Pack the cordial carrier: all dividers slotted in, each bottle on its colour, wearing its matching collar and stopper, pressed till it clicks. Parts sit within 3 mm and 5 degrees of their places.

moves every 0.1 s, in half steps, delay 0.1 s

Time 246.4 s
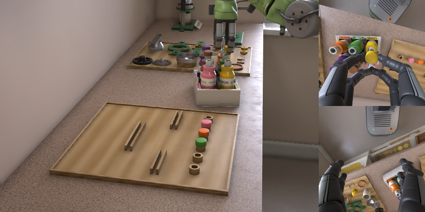C524 R610596619500600500443500418126t518426647i518574647m482574647r482426647e674561587 L547605592500600500499500400020t518518645i518481645m482496639r482505640e593568536

hold
L502508498502500498500
L502520496t501458471i499557450m500540465r500459463
L502524496
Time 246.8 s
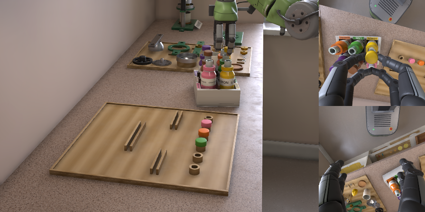C524 R610596619500600500443500418126t518426647i518574647m482574647r482426647e674561587 L548607592501600500499500400020t518518645i518481645m482496639r482505640e593569535

L502522498e502508498
L500522498e502506498
L502520498e502506496
L502520496
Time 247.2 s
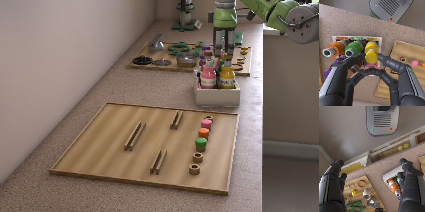C524 R610596619500600500443500418126t518426647i518574647m482574647r482426647e674561587 L547611592501600501499501400020t519518645i518481645m482496639r482505640e593572535

L504520496
L502520496
L504526494
Lt500457470i500556452m500540464
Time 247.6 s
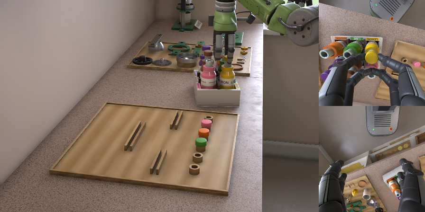C524 R610596619500600500443500418126t518426647i518574647m482574647r482426647e674561587 L547613592500600502499502400020t519518644i518481645m482496639r482505640e594573534

hold
L502524496
hold
L504524494
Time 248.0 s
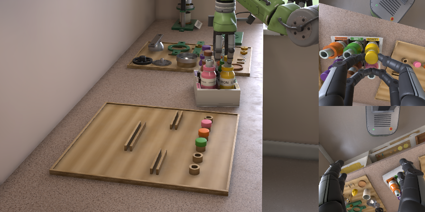C524 R610596619500600500443500418126t518426647i518574647m482574647r482426647e674561588 L547614592501600502499502400020t519518644i518481644m482496639r482505640e594573534

L504528494
L504532492
hold
hold
hold
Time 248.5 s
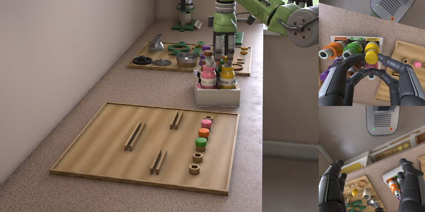C524 R610596619500600500443500418126t518426647i518574647m482574647r482426647e674561588 L547614592501600502499502400020t519517643i518481643m482496639r482505640e594574534

L504518494t499476489i500535483m500524485r500476485
L504508496t500499500i500501501m500501500r500499500
L502508496t500501500i500500501m500499500r500501500
L502508496t500501499i500500501
Lt500502499i500500499m500499499r500500499
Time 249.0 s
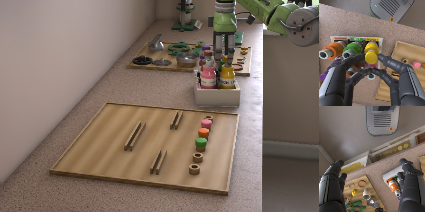C524 R610596619500600500443500418126t518426647i518574647m482574647r482426647e674561588 L548614592502600501499501400025t519519644i518478645m482495641r482507642e594573534

L502496498t500502500i500500499m500499500r500501500
L502480498t500502501i500499499m500499500r500501500
L502462498
L498448492t500499500
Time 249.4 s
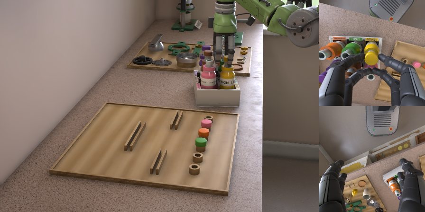C524 R610596619500600500443500418126t518426647i518574647m482574647r482426647e674561587 L548614592501600501499501400028t519521644i518477645m482493640r482509641e594573534

L495446484t500498500
L484462459t500500501i500499501m500489503r500510503
L474484436t500503502i500499502m500485505r500513504
L467510416500498500500t500504502i500498502m500486505r500513504
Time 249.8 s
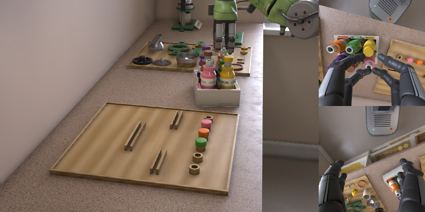C524 R610596619500600500443500418126t518426647i518574647m482574647r482426647e674561587 L546604588501600501499501400028t519521644i518477644m482491641r482511642e594568533

L464526406t500503501m500491503r500509502
L462538401498496500500t500502501m500495502
L462542403498496500500m500497501r500503501
L464546408498496502500i500499500m500498500
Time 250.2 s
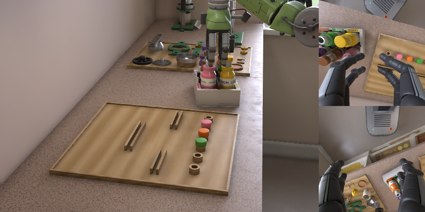C524 R610596619500600500443500418126t518426647i518574647m482574647r482426647e674561587 L540607572501600501500501400034t519525646i518475646m482477646r482523646e595571524

L465550410498496502500
L467554412498496502500m500499500
L467558414498496502500
L471562422
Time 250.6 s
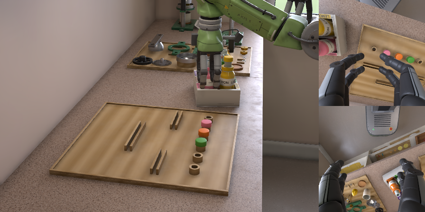C524 R610596619500600500443500418126t518426647i518574647m482574647r482426647e674561587 L532619551501600501504501400035t519525647i518474646m482475646r482526647e597577517

L476560436
L486552461
L495542484t499501500
L500524498
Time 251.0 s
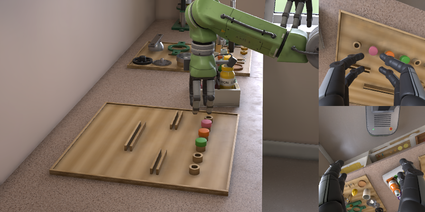C524 R610596619500600500443500418126t518426647i518574647m482574647r482426647e674561587 L527631538501600500505500400035t519525647i518474646m482474647r482526647e598581513

hold
L502498500
L502498498500498500500
L502502498
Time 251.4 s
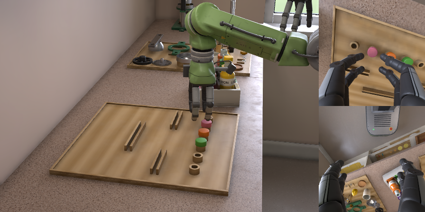C524 R610596619500600500443500418126t518426647i518574647m482574647r482426647e674561587 L526634538500600500505500400036t518526647i518474646m482474647r482526647e599582513

L502518498
L502532500
L502538500
L502532500
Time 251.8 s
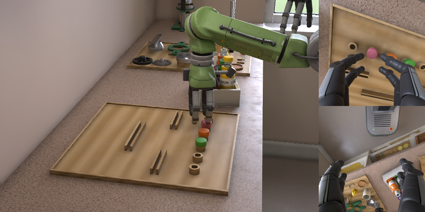C524 R610596619500600500443500418126t518426647i518574647m482574647r482426647e674561587 L527638537500600500506500400036t518526647i518474646m482474647r482526647e599583513

L502518498
hold
hold
hold
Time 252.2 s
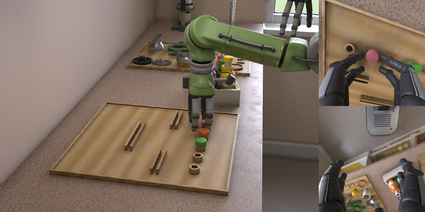C524 R610596619500600500443500418126t518426647i518574647m482574647r482426647e674561587 L526642538500600500505500400036t518526647i518474646m482474647r482526647e599584513

L502500500t500494500i500505500m500506500r500495500
Lt500489500i500511500m500511500r500489500
Lt500488500i500512500m500512500r500488500
Lt500495498i500507498m500507498r500493498
Lt500478488i500531483m500528484r500472484
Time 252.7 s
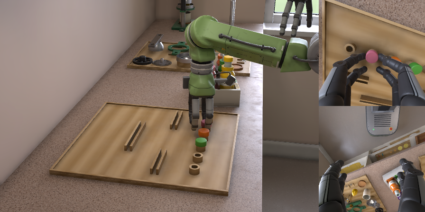C524 R610596619500600500443500418126t518426647i518574647m482574647r482426647e674561587 L526642538500600500505500400024t518520648i518479647m482483647r482517647e599584513

L502500500t501462475i500550462m500544464r500456464
Lt501457468i500556450m500543458r500457458
Li500555452m500540464r500460464
L504488500t499456468i500557450m500541463r500459463
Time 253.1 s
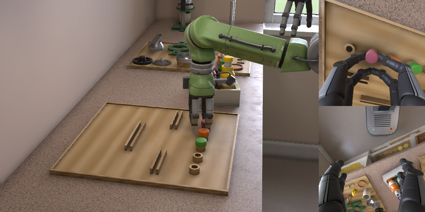C524 R610596619500600500443500418126t518426647i518574647m482574647r482426647e674561588 L526642538500600500505500400021t519518645i518481646m482496639r482504639e599584513

L504470502r500459464
L505450512t499457470
L506434530500498500500
L507424551500490500500
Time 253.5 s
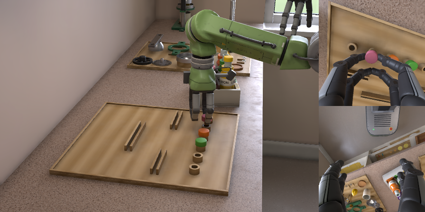C524 R610596619500600500443500418126t518426647i518574647m482574647r482426647e674561587 L527637538500600500505500400020t518517645i518481646m482496640r482504640e599583513

L510422569500482500500
L511424579500476500500
L513426583500474500500
L513428583502472498500
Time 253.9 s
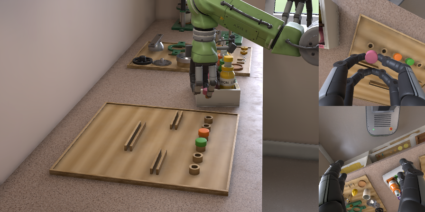C524 R610596619500600500443500418126t518426647i518574647m482574647r482426647e674561588 L528622551499600500516500401020t518517645i518481646m482496640r482504640e595578518

L515430585502472498500
L515430585500472500500
L515432587500472500500
L515442585502476500500
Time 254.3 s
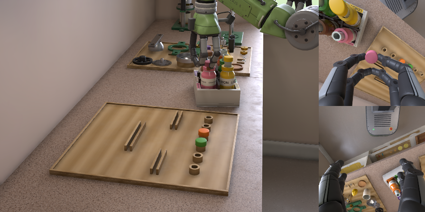C524 R610596619500600500443500418126t518426647i518574647m482574647r482426647e674561587 L530609567500600500533500406020t518517645i518481646m482496640r482504640e589571526

L515456581502482500500
L514478567500488500500
L511504549
L506526528502498500500
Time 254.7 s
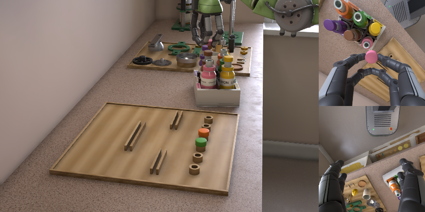C524 R610596619500600500443500418126t518426647i518574647m482574647r482426647e674561587 L533598585500600499548499412020t518517645i518481646m482496640r482504640e585564536

L503536510
L502530500
hold
L500502498
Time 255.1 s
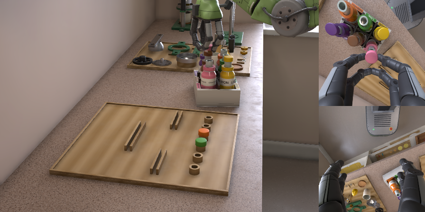C524 R610596619500600500443500418126t518426647i518574647m482574647r482426647e674561587 L534605589500600500549500413020t518517645i518481646m482496640r482504640e585568538

L502500498i500557448r500459462
Le506458492
hold
hold
L502508498500500498500
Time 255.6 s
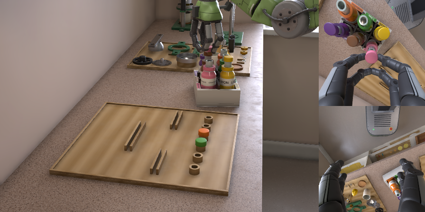C524 R610596619500600500443500418126t518426647i518574647m482574647r482426647e674561587 L534605589500600500549500413020t518517645i518481646m482496640r482504640e585569538

L502518498
L502524500
L502524500e504510498
L502522498e504506496
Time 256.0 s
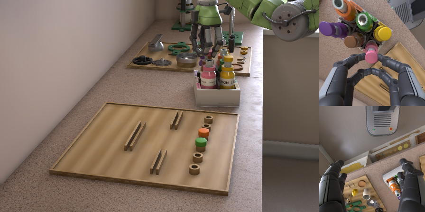C524 R610596619500600500443500418126t518426647i518574647m482574647r482426647e674561587 L534609590501600500549500413020t518517645i518481646m482496640r482504640e585571538

L502520498
L502522496502500500500
L502524496
L504526496
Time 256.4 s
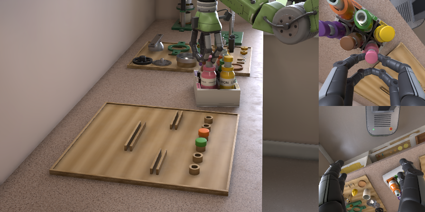C524 R610596619500600500443500418126t518426647i518574647m482574647r482426647e674561587 L534613590500600501549501413020t518517645i518481645m482496640r482504640e586572537

L506532496
L504532494t500457470i500557452
hold
L504528496
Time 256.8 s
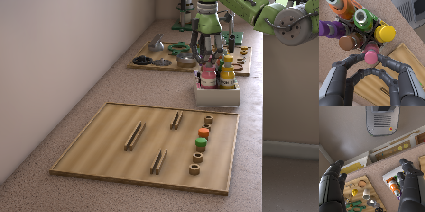C524 R610596619500600500443500418126t518426647i518574647m482574647r482426647e674561588 L534614589500600502549502413020t518516643i518480644m482496640r482504640e586573537

hold
L504526496t501466481i500549469m500534474r500466474
L504518496t500487495i500520493m500514493r500486493
L502510498t500501500i500500501m500501500r500500501
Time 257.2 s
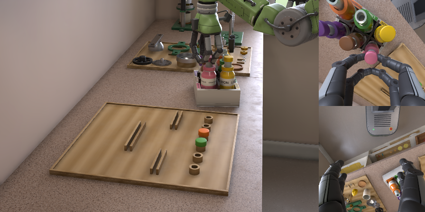C524 R610596619500600500443500418126t518426647i518574647m482574647r482426647e674561588 L534614589501600503549502413021t518516644i518480644m482495640r482505640e586574537

L502508498t500501500m500500499r500501500
Lt500501500i500499500m500499499r500501499
Lt500501500m500499499r500501499
L502492498t500503500i500498500m500498500r500502500
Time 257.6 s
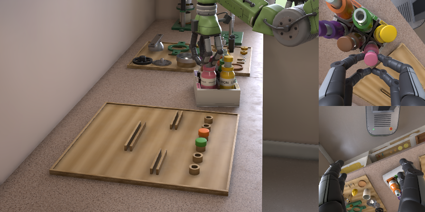C524 R609596620500600500443500418126t518426647i518574647m482574647r482426647e674561588 L534615590501600501549500413025t518519644i518478645m482493641r482507641e586574537

L504476498i500498500r500501500
L502460496
L501448490t500499500m500499500r500501500
L497446480498502500500t500500501m500492503r500508503
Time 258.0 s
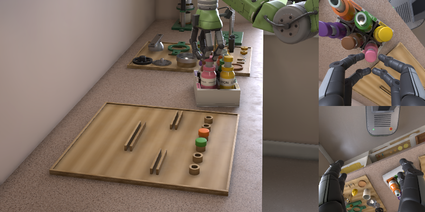C524 R610596619500600500443500418126t518426647i518574647m482574647r482426647e674561587 L534610589500600501549501413030t518522644i518476645m482491641r482508641e586572537

L493462455498508500500t500502502i500499501m500488504r500513504
L490484433500516500500t500504502m500487504r500513504
L489504425500526500500i500499501m500490502r500510502
L490512431500534500500m500494502r500506502
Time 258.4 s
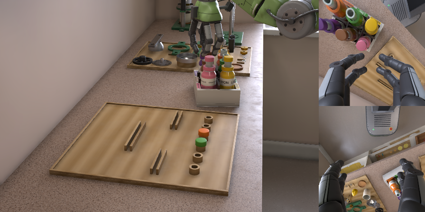C524 R610596619500600500443500418126t518426647i518574647m482574647r482426647e674561587 L532604579500600501542501409033t518524646i518475646m482479645r482521645e587568533

L490518437498538500500t501501500
L491520443498538500500m500498501r500502501
L491520445498538500500t500501500
L491520445500538500500
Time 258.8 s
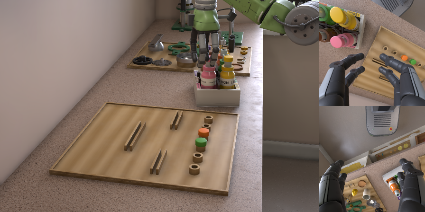C524 R610596619500600500443500418126t518426647i518574647m482574647r482426647e674561587 L530607567501600500517500401035t519525646i518474646m482475646r482525647e590569526

L491520445500538500500
L491522443500538502500
L493522445500538502500
L493524445498538500500
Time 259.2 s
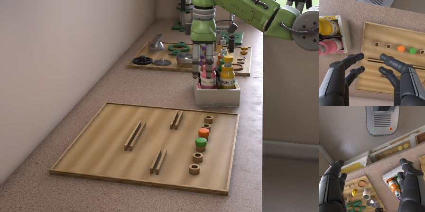C524 R610596619500600500443500418126t518426647i518574647m482574647r482426647e674561587 L528612556500600500489500401035t518526646i518474646m482474647r482526647e592571521

L493524447498538500500
L493526447500538500500
L495528448500536502500
L495528448500536502500
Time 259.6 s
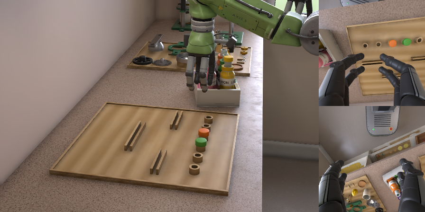C524 R610596619500600500443500418126t518426647i518574647m482574647r482426647e674561587 L527616546501600500466500406035t518526646i518474646m482474647r482526647e595573516

L495530446500538500500
L493532445500538500500
L493542443498532502500
L495550444498524502500
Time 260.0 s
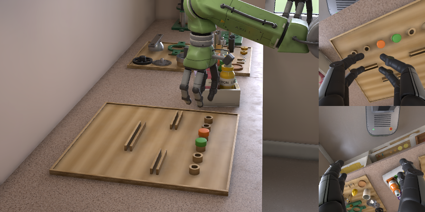C524 R610596619500600500443500418126t518426647i518574647m482574647r482426647e674561587 L525624534500600501440501420035t518526646i518474646m482474647r482526647e598574513

L498550460500514500500
L499542482500506500500
L500526496
hold
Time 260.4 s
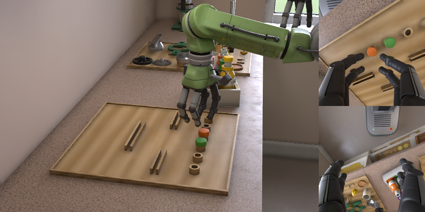C524 R610596619500600500443500418126t518426647i518574647m482574647r482426647e674561588 L525634527501600500433501426035t518526646i518474646m482474647r482526647e599577511

hold
hold
L504516498
L502534498
